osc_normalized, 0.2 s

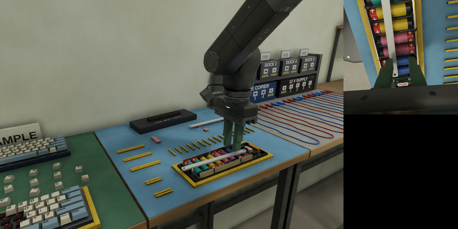R 430 -7 46, 0 2 -100, 100 -6 0, 26. Base. Camera 17 410 337, 82 -46 -34, -50 -87 -2

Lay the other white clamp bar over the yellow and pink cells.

[0.238, -0.176, 0.003, -0.018, -0.004, 0.001, 0.53, 0.000, 0.000, 0.000]
